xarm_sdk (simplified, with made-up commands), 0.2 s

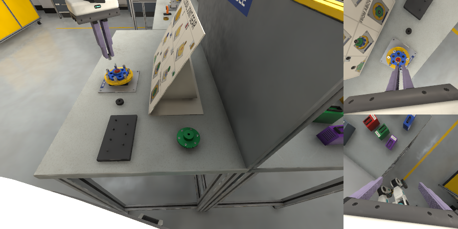R 310 -340 230, 0 0 -100, -64 -77 0, 128. L 582 383 129, 6 11 -99, -85 53 1, 11. Base. Head 15 49. Camera 145 21 387, 63 17 -76, 27 -96 0
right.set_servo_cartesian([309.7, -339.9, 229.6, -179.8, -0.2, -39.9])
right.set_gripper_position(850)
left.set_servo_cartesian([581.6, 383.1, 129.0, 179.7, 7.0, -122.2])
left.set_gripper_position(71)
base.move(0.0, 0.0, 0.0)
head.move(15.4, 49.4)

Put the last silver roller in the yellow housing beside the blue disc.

right.set_servo_cartesian([309.8, -339.8, 229.3, -179.9, -0.1, -39.9])
left.set_servo_cartesian([614.1, 398.3, 105.4, 179.9, 8.1, -124.9])
left.set_gripper_position(0)
base.move(-0.1, 0.1, 0.0)
